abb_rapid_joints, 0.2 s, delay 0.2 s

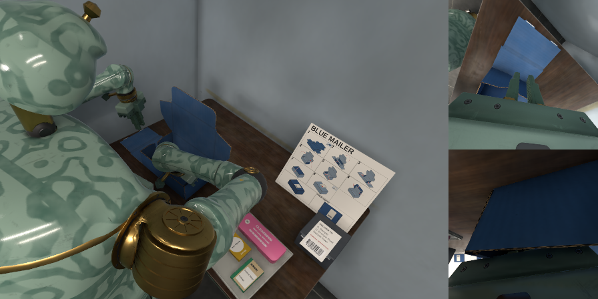R joints 72 7 -102 91 73 -114 144, 469 -21 743, 44 -24 -86, 26 96 -14, 0. L joints 48 43 -35 97 101 -119 -8, 517 281 832, 8 -17 -98, 99 16 5, 16. Torso joints 274. Base. Camera -45 -363 1532, 64 31 -71, 50 -86 8
T_ROB_R: MoveAbsJ [72.3,6.5,-101.7,91.3,72.9,-114.0,143.9], vmax, fine, tool0;
T_ROB_R: g_MoveTo 0.0;
T_ROB_L: MoveAbsJ [47.6,42.9,-34.5,97.3,101.4,-119.0,-8.4], vmax, fine, tool0;
T_ROB_L: g_MoveTo 16.2;
Set_torso [273.7];
Set_base [0.0,0.0,0.0];

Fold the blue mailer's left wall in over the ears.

T_ROB_R: MoveAbsJ [71.5,6.7,-102.7,90.8,70.0,-112.6,144.3], vmax, fine, tool0;
T_ROB_L: MoveAbsJ [41.6,45.6,-29.4,93.2,88.4,-108.1,15.1], vmax, fine, tool0;
T_ROB_L: g_MoveTo 0.4;
Set_torso [272.7];
